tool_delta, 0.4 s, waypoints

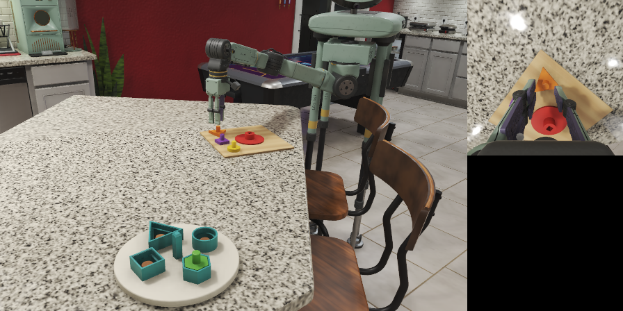R -47 440 1417, 0 100 0, 48 0 88, 34. Base. Camera 514, 1 38 92, 100 -2 0

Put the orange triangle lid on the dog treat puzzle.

R500502531 B500500500
